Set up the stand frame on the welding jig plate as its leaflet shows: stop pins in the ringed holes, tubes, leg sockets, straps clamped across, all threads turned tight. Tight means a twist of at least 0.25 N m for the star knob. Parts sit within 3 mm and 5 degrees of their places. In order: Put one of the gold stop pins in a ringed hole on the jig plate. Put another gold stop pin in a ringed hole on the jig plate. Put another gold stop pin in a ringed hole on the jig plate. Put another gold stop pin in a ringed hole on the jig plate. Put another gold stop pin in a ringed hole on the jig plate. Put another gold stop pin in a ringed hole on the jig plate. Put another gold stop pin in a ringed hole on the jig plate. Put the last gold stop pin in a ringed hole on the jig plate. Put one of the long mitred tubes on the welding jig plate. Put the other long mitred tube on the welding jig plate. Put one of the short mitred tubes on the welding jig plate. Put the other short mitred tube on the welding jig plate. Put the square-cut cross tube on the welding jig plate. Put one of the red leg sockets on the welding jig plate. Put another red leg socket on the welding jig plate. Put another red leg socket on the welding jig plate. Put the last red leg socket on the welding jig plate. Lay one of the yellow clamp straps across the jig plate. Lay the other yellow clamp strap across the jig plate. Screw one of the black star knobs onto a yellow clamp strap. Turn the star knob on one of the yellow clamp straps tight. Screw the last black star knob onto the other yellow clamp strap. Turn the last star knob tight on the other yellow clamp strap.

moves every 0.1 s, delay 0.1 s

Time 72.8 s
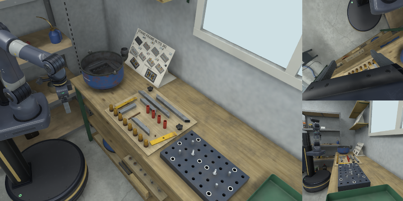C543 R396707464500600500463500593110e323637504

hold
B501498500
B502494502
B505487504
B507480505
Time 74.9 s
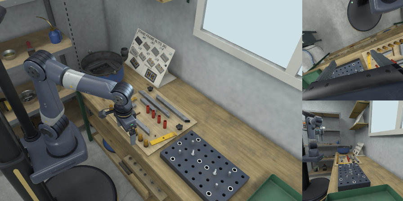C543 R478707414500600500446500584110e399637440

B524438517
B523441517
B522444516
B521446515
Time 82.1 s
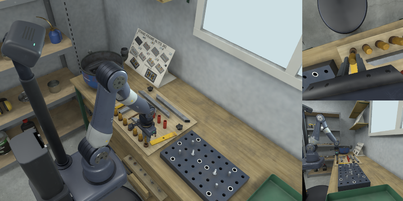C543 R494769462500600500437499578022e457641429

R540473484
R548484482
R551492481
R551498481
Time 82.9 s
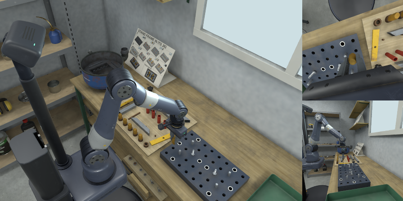C543 R534758446499600500437499578022e475647425

R551500481
R549500481
R550500480
R550500480
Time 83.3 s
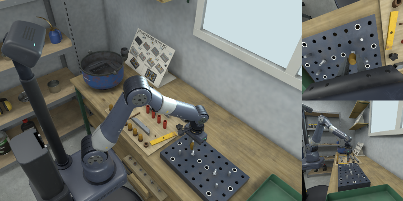C543 R557758438499600500437499578022e490655423

R550500481
R551501481
R550502481
R549504481
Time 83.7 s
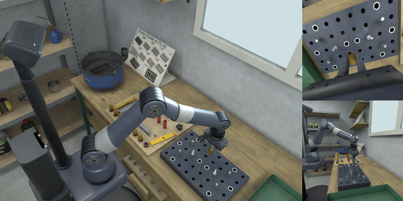C543 R579759429499600500437499578022e505669420

R550508481
R547514482
R540519485
R526522489
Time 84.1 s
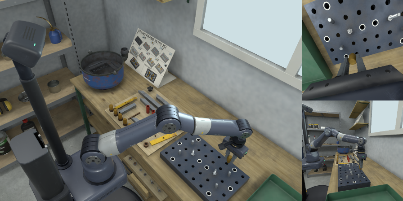C543 R600764421499600500437499578022e519693416

R513520495
R504510499
hold
R499498500
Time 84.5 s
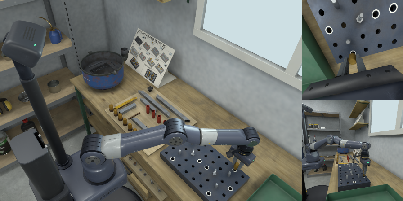C543 R606771419499600500437499578022e522701416

hold
hold
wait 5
R498498500
hold
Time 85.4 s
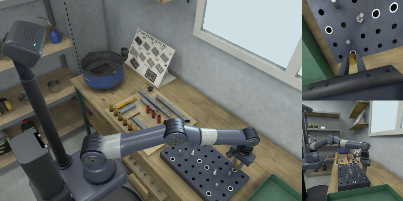C543 R606771419500600500437500578022e522701416

hold
R499498500
hold
R499499500
R500504501
R500509501
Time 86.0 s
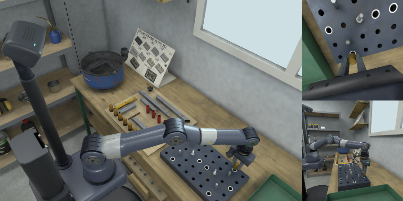C543 R606771419500600500437500578022e522701416

R500510501
R499509500
R499508500
R499508500
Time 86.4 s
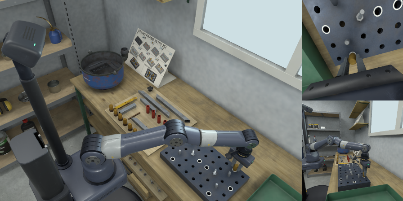C543 R606776419499600500437500578022e523704416

R499504500
hold
hold
R499500500500500500515
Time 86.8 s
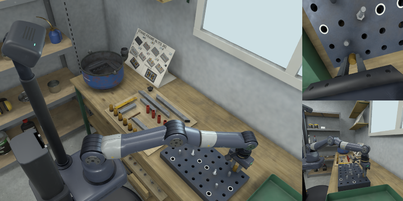C543 R606778419500600500437500578022e523704416

hold
R499500500
hold
hold
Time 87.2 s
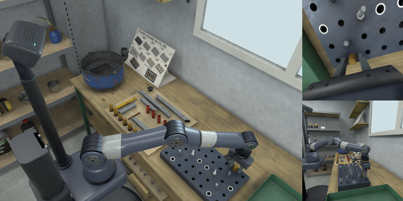C543 R606778419500600500437500578037e523704416

hold
R499486500
R499472500
R498468500
R494474502
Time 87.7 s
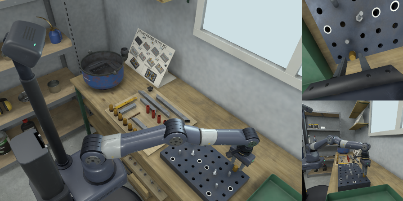C543 R606769419500600500437500578037e522700416

R481482508
R467488514
R456494519
R451498520
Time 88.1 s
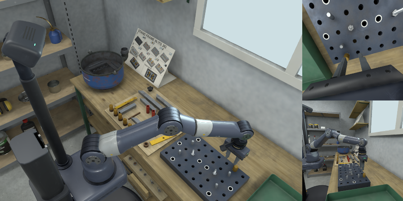C543 R593764425500600500437500578037e513681419

R448499521
R446499521
R447499522
R448499522
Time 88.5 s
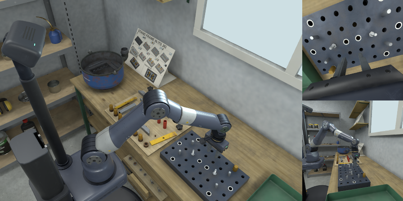C543 R571764435500600500437500578037e499663423

R449499521
R448499521
R449499521
R449499521
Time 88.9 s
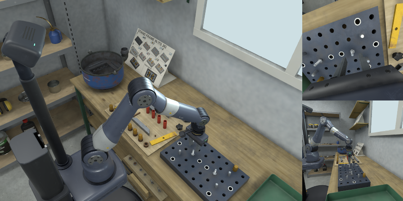C543 R548764444500600500437500578037e485653427

R449499521
R449500522
R449500521
R449499521
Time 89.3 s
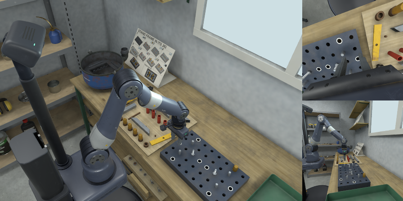C543 R523764455500600500437500578037e472646429

R449499521
R450500521
R450502521
R450503521
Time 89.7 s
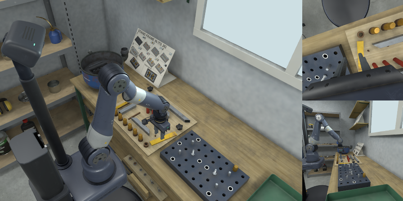C543 R504765464500600500437500578037e460642431

R452506521
R454510520
R467514514
R480515509
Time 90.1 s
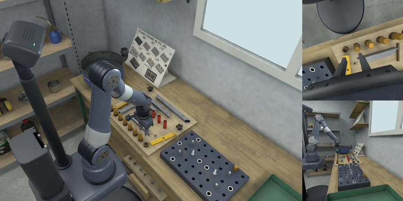C543 R485769472500600500437500578037e454641435

R492510504
hold
hold
hold
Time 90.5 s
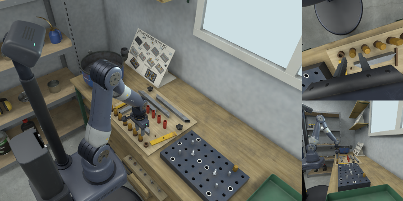C543 R483772473500600500437500578037e455642437

hold
hold
R501500500
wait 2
R500500499
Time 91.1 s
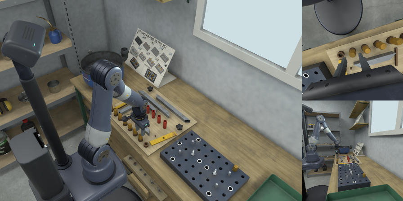C543 R483772473500600500437500578037e455642437

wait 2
R500508499
R500516499
R500519500
R500517499
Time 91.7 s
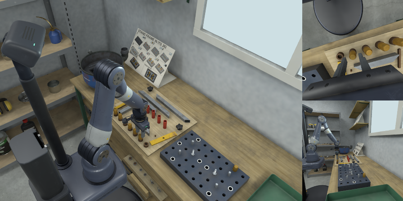C543 R483778473499600500437500578037e459645442

R500515499
R500510499
R500505500
R500501500
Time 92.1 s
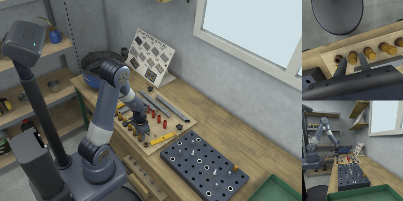C543 R483782473499600500437500578037e462647446

hold
hold
R500500499500500500462
hold
hold
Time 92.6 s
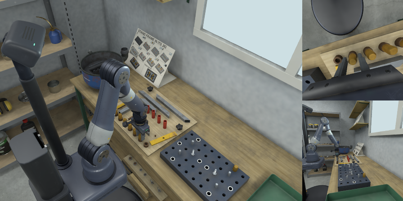C543 R483783473500600500437500578023e462647446

hold
hold
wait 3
R500487499
R502474498
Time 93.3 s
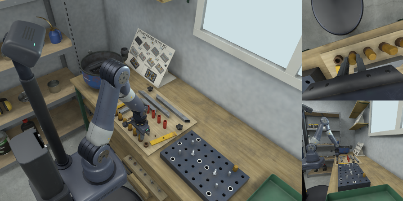C543 R483782473499600500437500578022e460646444

R510470492
R519473486
R531481478
R539492473
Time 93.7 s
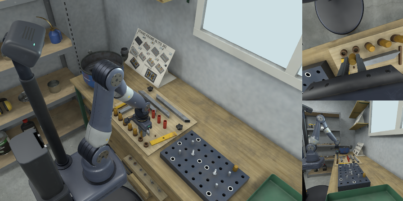C543 R489770469499600500437499578022e457642434

R543497469
R544499468
R543500469
R543500470
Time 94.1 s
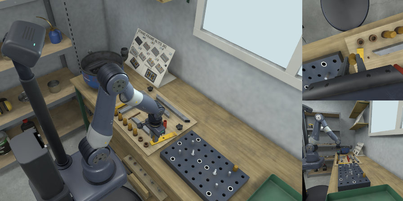C543 R510769454499600501437499578022e466643429

R543500470
R544500469
R544500469
R544500469
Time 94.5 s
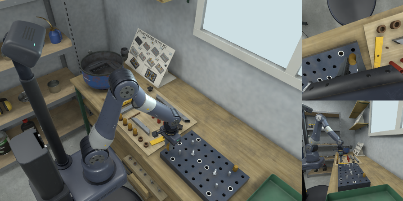C543 R527769442499600500437499578022e476647424

R542500469
R542500469
R543500470
R544500470
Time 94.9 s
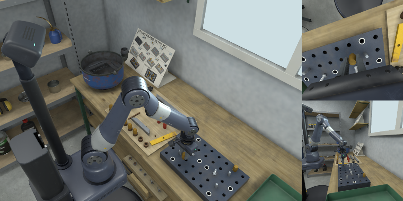C543 R546769428499600500437499578022e487653419

R543500470
R543500469
R543500469
R542500470
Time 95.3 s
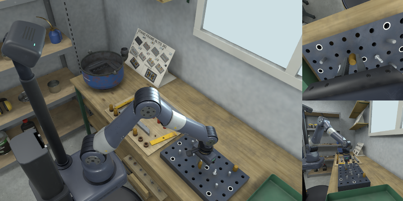C543 R565769415499600500437499578022e498662413

R543500470
R542500470
R540502471
R537503473
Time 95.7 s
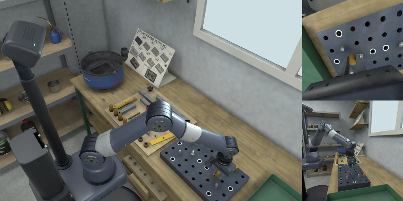C543 R584769402499600500437499578022e510676406

R528504480
R518504487
R508502494
hold
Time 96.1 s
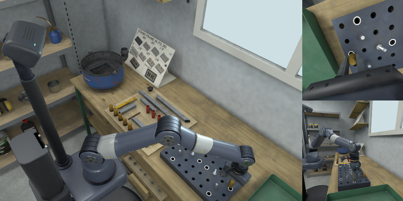C543 R595771394499600500437499578022e516686403

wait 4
R499498501
hold
hold
hold
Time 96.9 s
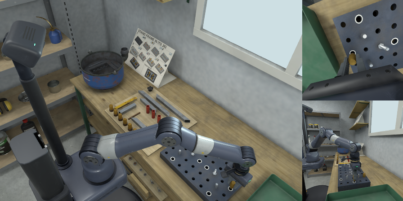C543 R595771394500600500437500578022e516685403

R499504500
R498509500
R498511500
R499509500
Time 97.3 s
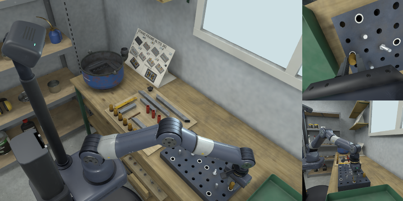C543 R594776394500600500437500578022e516687403

R499509500
R499507500
R499504500
hold
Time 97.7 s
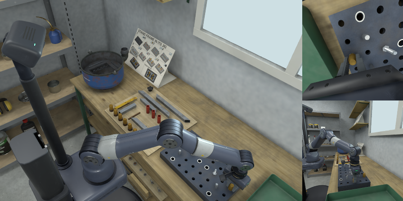C543 R595778394500600500437500578022e517688403

hold
R499500500500499500515
hold
hold
hold
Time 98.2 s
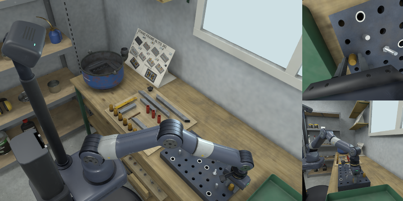C543 R595778394500600500436500577037e517688403

hold
hold
R499487500
R499474500
R499469501
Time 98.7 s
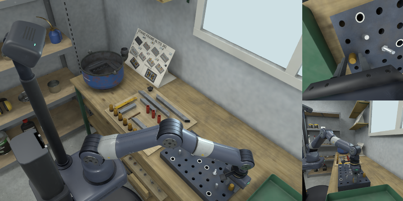C543 R594773394500600500436500577037e516686403

R496473503
R487480509
R475488517
R466494525
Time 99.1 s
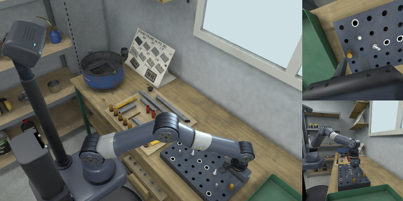C543 R589765398500600500436500577037e510677405

R459497530
R457499531
R457499530
R457499531
